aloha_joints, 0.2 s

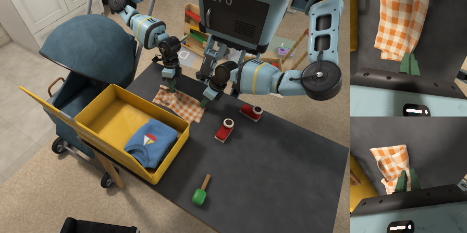R joints 64 44 -89 121 35 -70 160, 339 -131 24, 20 18 -96, -95 -21 -24, 11. L joints 86 26 -114 114 -143 57 16, 344 34 24, 21 -28 -94, -98 0 -22, 2. Torso joints 459. Base. Camera 927 246 806, -48 -30 -82, -53 85 0
[1.501, 0.458, -1.995, 1.997, -2.503, 0.995, 0.273, 0.02, 1.112, 0.764, -1.550, 2.117, 0.604, -1.221, 2.788, 0.10, 0.459, 0.000, 0.000, 0.000]

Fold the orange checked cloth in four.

[1.500, 0.441, -2.010, 2.005, -2.513, 1.024, 0.263, 0.00, 1.112, 0.764, -1.550, 2.117, 0.604, -1.220, 2.789, 0.06, 0.459, 0.000, 0.000, 0.000]
